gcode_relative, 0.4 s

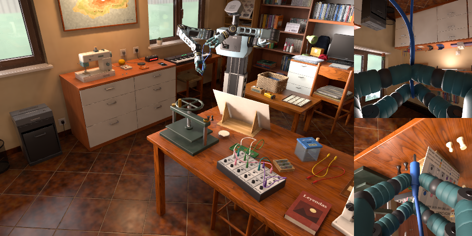R 484 -79 1053, 39 52 -76, -70 70 12, 5, tips 19 -8 131, 19 13 131, -19 5 130, -19 -5 130. L 551 -7 1287, 61 -61 -50, 71 71 0, 0, tips 19 4 109, 19 -7 109, -19 -6 129, -19 7 129. Base. Camera 2347 915 1730, -73 -49 -47, -56 83 0

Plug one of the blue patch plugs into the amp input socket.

T1 G91 G1 X0.1 Y-0.3 Z0.1 A0.0 B0.0 C0.0 S0.0
T2 G91 G1 X0.1 Y-0.7 Z0.0
M100 (base) 66.5 -96.9 0.0
